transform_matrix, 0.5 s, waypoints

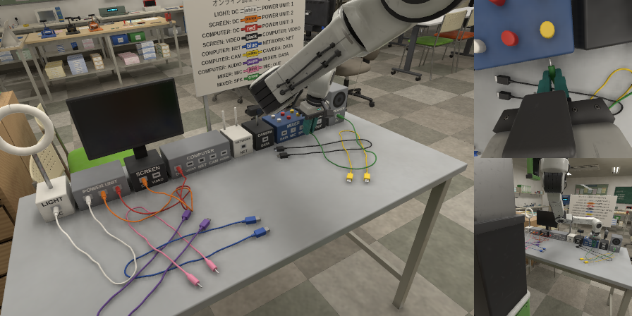R 815 -227 847, 22 0 -98, -1 -100 0, 12. Base. Camera 38 461 1371, 76 -37 -53, -48 -88 -7
matrix: 0.976 -0.006 0.219 0.815 -0.007 -1.000 0.003 -0.227 0.219 -0.004 -0.976 0.847; gripper: 0.012
base: 0.000 0.000 0.000

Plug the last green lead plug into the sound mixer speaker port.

matrix: 0.975 -0.005 0.220 0.826 -0.006 -1.000 0.002 -0.232 0.220 -0.004 -0.975 0.847; gripper: 0.000
